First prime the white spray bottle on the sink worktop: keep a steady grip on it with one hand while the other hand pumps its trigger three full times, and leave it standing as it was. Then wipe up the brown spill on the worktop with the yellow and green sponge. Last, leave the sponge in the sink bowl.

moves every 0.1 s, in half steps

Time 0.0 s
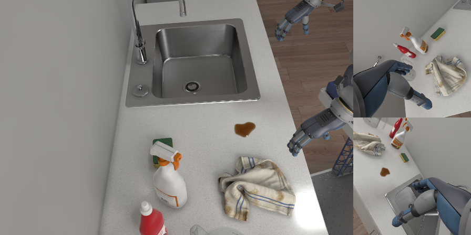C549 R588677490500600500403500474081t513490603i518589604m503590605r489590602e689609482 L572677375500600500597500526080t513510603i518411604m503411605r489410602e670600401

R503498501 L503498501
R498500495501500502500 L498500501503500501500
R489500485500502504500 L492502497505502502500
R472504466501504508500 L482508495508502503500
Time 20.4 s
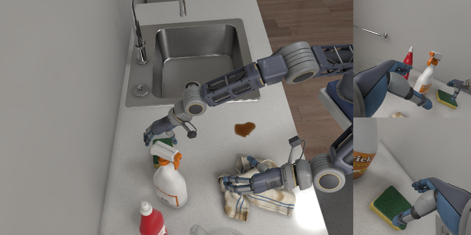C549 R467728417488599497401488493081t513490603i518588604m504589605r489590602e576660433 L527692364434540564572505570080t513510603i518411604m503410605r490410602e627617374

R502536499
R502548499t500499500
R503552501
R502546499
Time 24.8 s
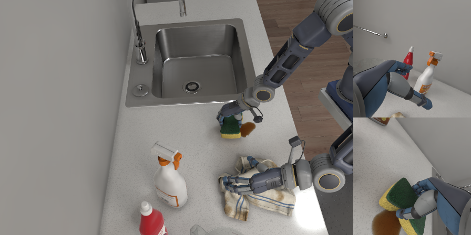C549 R531742444500600500401500517046t514504605i517563606m503562605r490564603e598624441 L527692364434540564572505570080t513510603i518411604m503410605r490410602e627618374

R511536506t500516499i500493499r500498499
R505520502t500516499m500496499
R504510500t499513499
Rt499511499i500495499r500499500
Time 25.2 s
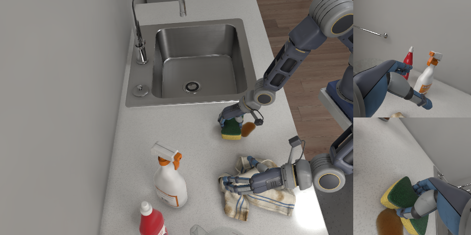C549 R531745444499600500401499517042t514507604i517562605m503561605r490564602e596626442 L527692364434540564572505570080t513510603i518411604m503410605r490410602e627617374

Rt499508500i500496500m500498500
Rt499507500i500497500r499500500
R505502502t499507500i500497500
R507498501
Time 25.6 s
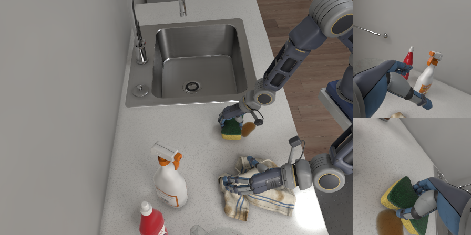C549 R531745444499600500401499517045t513505604i517563606m503562605r489565602e596626442 L527692364434540564572505570080t513510603i518411604m503410605r490410602e627618374

R525498498t499510500i500495499r500499500
R547500493t500511500i500494499
R565500489t500512500m500496499
R575500487t500514499i500493499
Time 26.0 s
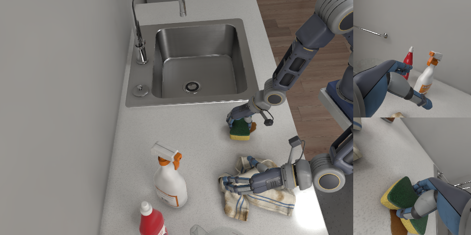C549 R541744443499600500401499517045t513506604i517564605m503563605r489566602e599623442 L527692364434540564572505570080t513510603i518411604m503410605r490410602e627618374

R575502487
R571502488
R554500498t499510499i500494499
R531500511t499508500i500495500r500499500
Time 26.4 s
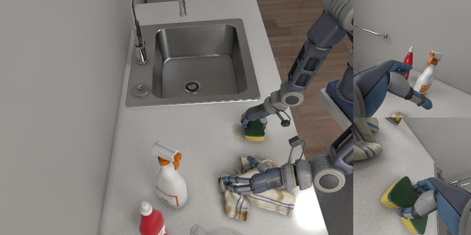C549 R553744441499600500401499517043t514507604i517563605m503562605r489566602e604620441 L527692364434540564572505570080t513510603i518411604m503410605r490410602e627618374

R496502517t499507500i500496500m500497500
R465502515t499506500
R441500515t499508500
R429500513t500510500
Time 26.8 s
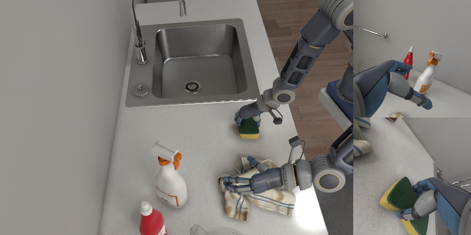C549 R545744444500600500401500517046t513504604i517563606m503562606r489566602e601621443 L527692364434540564572505570080t513510603i518411604m503410605r490410602e627618374

R428500514t500511500i500496499
R429500513t500512500i500495499m500497499
R448490510t500513500
R468476507t500514500
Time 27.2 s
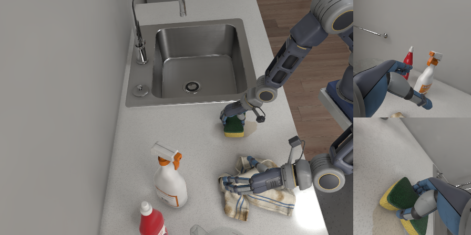C549 R533743447500600500401500517045t513505604i517562605m503562606r489567602e597625444 L527692364434540564572505570080t513510603i518411604m503410605r490410602e627618374

R484460509i500495499m500496499
R489446516t500514499
R485452540
R474470566t500512499
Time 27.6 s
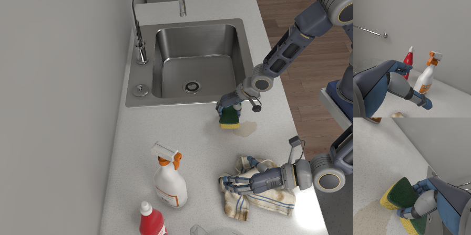C549 R529734453500600500401500517043t514507604i517563605m503562606r489567602e601620447 L527692364434540564572505570080t513510603i518411604m503410605r490410602e627617374

R466482587500498500500t499510500
R463486595500496500500t499508500i500496500m500497499
R463486599t499507500r500499500
R463486599500498500500t500509500
